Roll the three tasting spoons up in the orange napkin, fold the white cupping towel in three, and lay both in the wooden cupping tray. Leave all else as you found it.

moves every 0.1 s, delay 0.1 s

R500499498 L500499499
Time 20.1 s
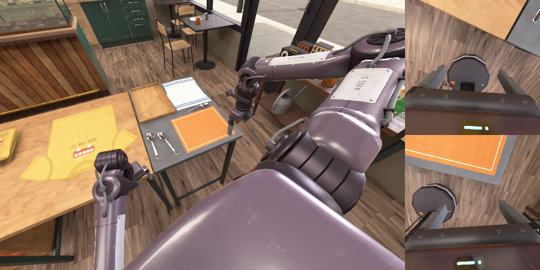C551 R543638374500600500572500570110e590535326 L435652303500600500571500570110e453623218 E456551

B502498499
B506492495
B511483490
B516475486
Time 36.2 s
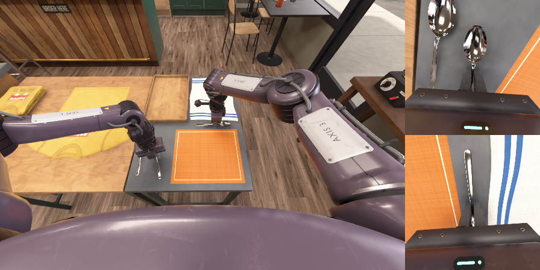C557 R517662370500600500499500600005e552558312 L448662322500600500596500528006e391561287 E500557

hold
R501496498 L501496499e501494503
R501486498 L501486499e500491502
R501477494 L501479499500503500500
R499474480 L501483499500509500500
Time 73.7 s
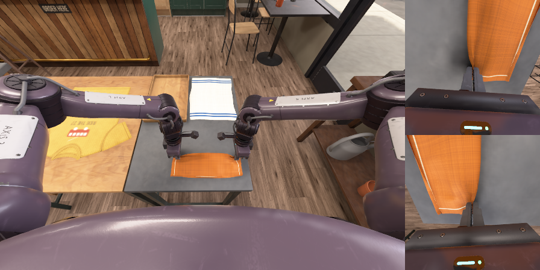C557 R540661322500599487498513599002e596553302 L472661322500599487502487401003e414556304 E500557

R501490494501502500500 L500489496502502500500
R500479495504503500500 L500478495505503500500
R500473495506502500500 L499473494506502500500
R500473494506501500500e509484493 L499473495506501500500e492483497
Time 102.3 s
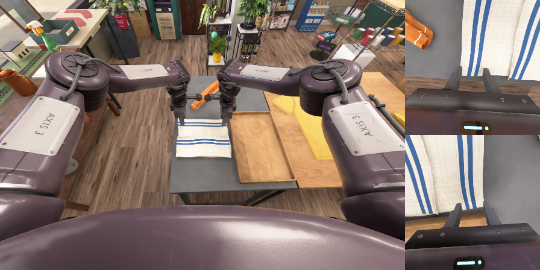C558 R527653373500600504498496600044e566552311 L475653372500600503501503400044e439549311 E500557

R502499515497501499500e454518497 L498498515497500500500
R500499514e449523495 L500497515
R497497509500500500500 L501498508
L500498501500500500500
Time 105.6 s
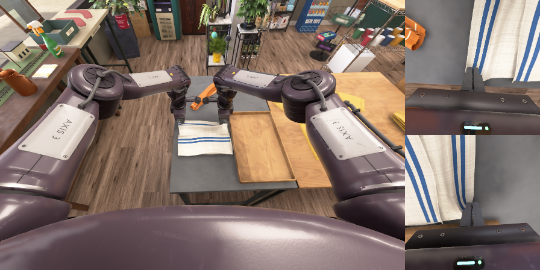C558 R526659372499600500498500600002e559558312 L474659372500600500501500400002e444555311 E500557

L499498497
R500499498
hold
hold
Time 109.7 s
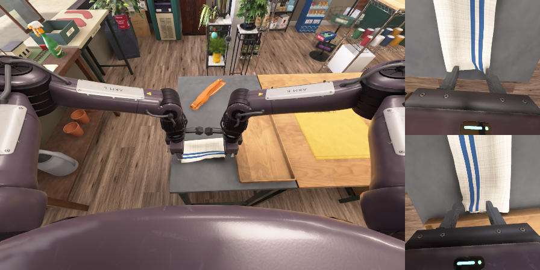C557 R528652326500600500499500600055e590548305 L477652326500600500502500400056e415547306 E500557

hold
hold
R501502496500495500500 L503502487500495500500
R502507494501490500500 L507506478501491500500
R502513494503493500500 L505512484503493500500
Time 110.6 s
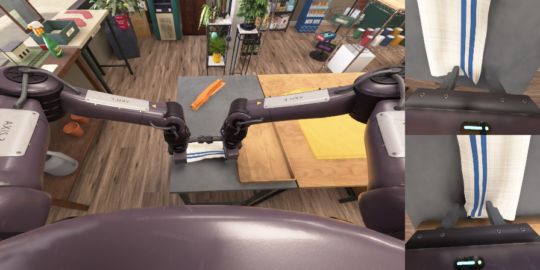C557 R528659325500600504489496599055e590552306 L479660320499600504511504401056e417553306 E500557

R500501503501500500482 L499502503501500500482
R500502504501500500500 L499501504
R500502505501500500490 L499501504501500500490
R500501506502500500500 L499501505501500500490
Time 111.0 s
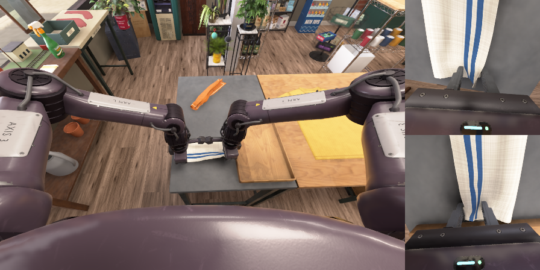C557 R528661326500600505489495599038e589553306 L479661321499600506510506401038e417554307 E500557

R500501505502500500490 L499501504501500500490
R500501505503500501500 L499501504502500500490
R500501504503500501491 L499501504503500500490
R500501504503500500500 L499501504504500501491
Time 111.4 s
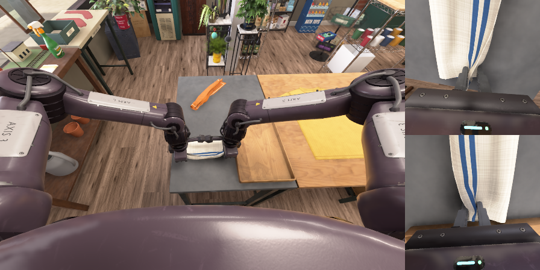C557 R528661329499600509489491599018e590553306 L479661324499600509511509401018e417553306 E500557

R500501505504500500495 L499501504504500501493
R499501505503501500495 L499501505502500500494
R500502505 L499501504501500500494
R500501503500500500500 L499501502500500500495
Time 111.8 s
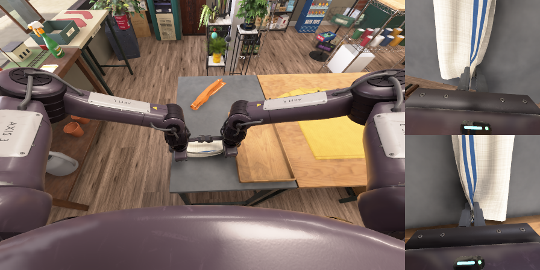C557 R528661331499599514489486598005e590553306 L478661326499599514511514402011e417553307 E500557

L499501501500500500495
R500501500500500500490 L499501500
R500499500499500500500 L499498499e503495501
R500488501498500500500 L499486501498500500500e500490500
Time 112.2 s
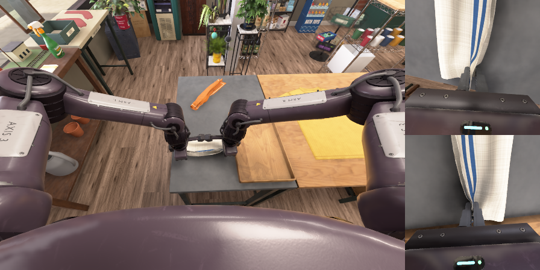C557 R528660332499599515489485598003e590553306 L478661327499599514511514402010e417553307 E500557

R500474504497500500500 L499472505496500500500e497485499
R500467507496500500500e500491501 L499467508496500500500e496482498
R499466511496500499500e498484501 L499467510497500500500e497482498
R499468515496500499500e491478503 L498468514496500500500e500484499
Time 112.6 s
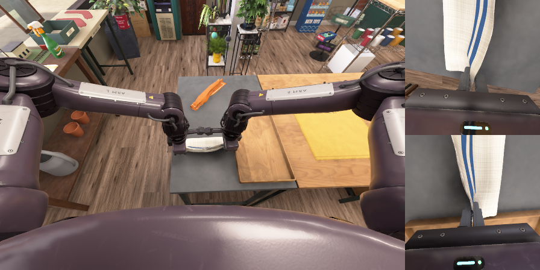C557 R527651334499599510489490599003e591548305 L478651329499599510511510401010e416547306 E500557

R497470518497500500500 L498470518496500500500e503485500
R497472519497500500500 L498472520496500499500e504487500
R498471520496500499500 L498472520497500499500e505486500
R499471519496500499500 L498471518497500500500e509479500
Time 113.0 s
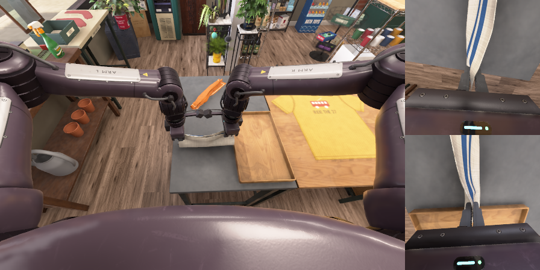C557 R527638342499600505489495599003e587540306 L477638337500600504511504401010e416540305 E500557

R498472516497500500500e484481502 L498472516497500500500e513478501
R499483508e488484501 L499483509
R500494502 L500494502
hold
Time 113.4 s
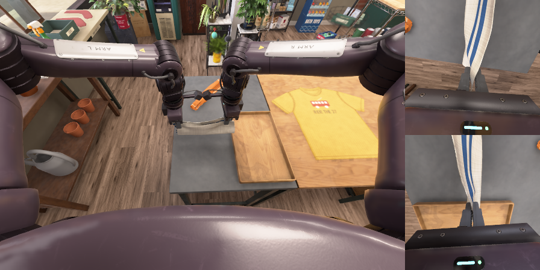C557 R526627348500600500489500599003e582533306 L476627344500600500511500401010e419532304 E500557

hold
hold
hold
R500500499 L500500499
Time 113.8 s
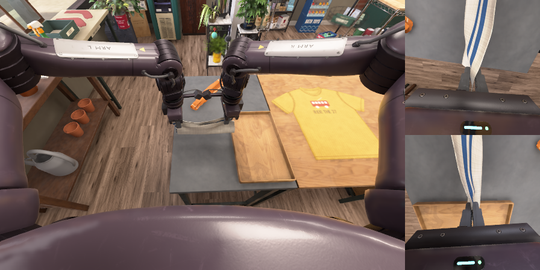C557 R526627349500600500489500599003e582532306 L476627344500600500511500401010e419532305 E500557

R500500500
hold
hold
hold
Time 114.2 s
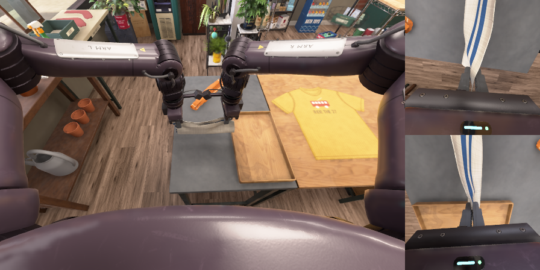C557 R526628349500600500489500599003e582533306 L476627344500600500511500401010e419532305 E500557

hold
hold
B499503497
B496513487
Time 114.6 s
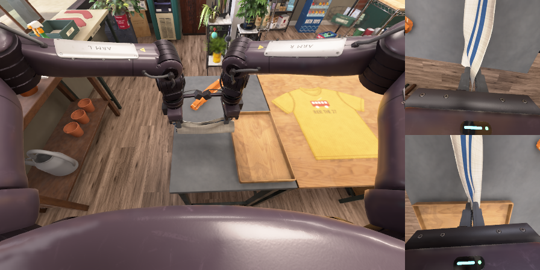C557 R526628349500600500489500599003e582533306 L476627344500600500511500401010e419532305 E500557

B492526474
L497499498 B489538461
R495497497500500499500 B487548452
B486554445
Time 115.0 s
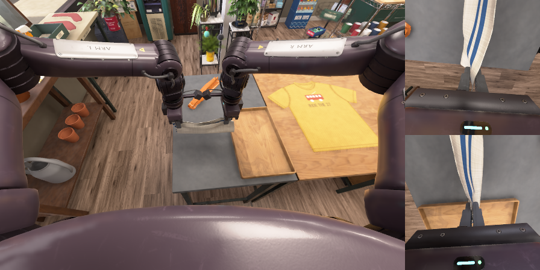C558 R525628348499600500489500599003e580533306 L475627343499600500511500401010e417532304 E500557

B485557442
B485556443
B486552447
B489544454
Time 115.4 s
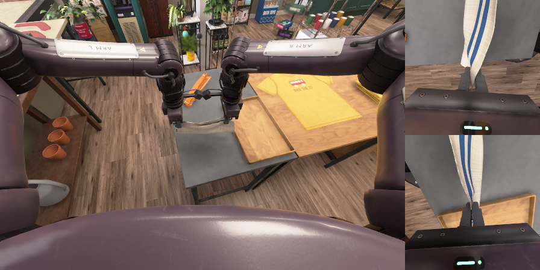C557 R526627349500600500489500599003e582533307 L477627344500600500511500401010e419532305 E500557

B491534465
B494521478
B497509490
B500505493
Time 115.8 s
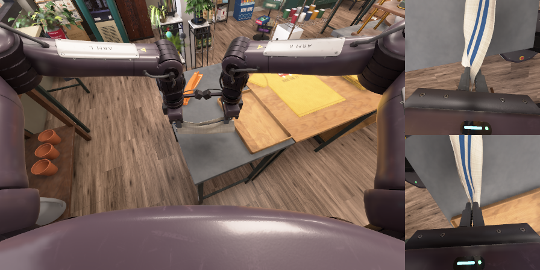C557 R527627349500600500489500599003e583533307 L477628344500600500511500401010e421532305 E500557

B501511485
B501520472
B501529461
B502536452
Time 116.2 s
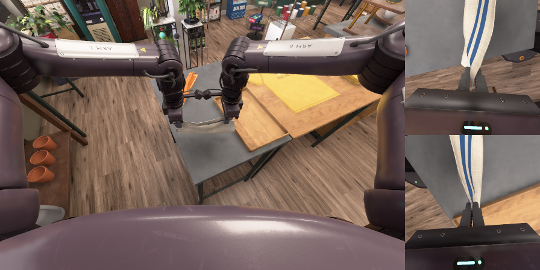C557 R525628349499600500489500599003e580533306 L476627344499600500511500401010e417532304 E500557

B503543444
B504548436
B505552430
B506554427
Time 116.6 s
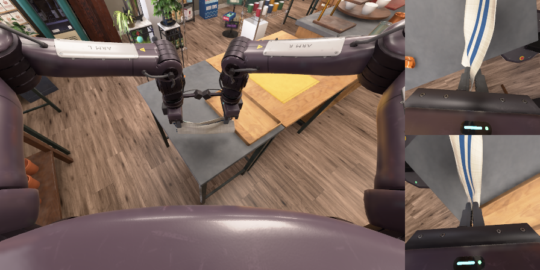C557 R526627349500600500489500599003e581533307 L476627344500600500511500401010e419532305 E500557

B506556424
B506556424
B505555425
B505552428
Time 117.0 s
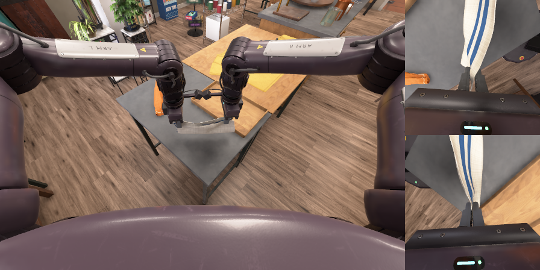C557 R526627349500600500489500599003e582533307 L476628344500600500511500401010e419532305 E500557

B505549433
B504545439
B503539446
B502532456
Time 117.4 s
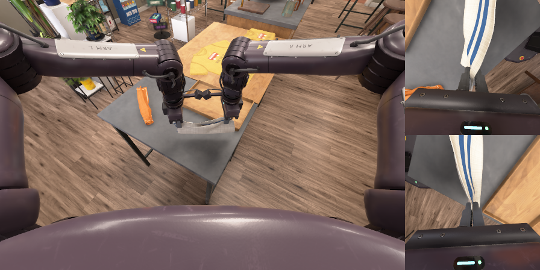C557 R526627349500600500489500599003e582533307 L477628344500600500511500401010e419532305 E500557

B502525467
B501517477
B500509488
B501505495
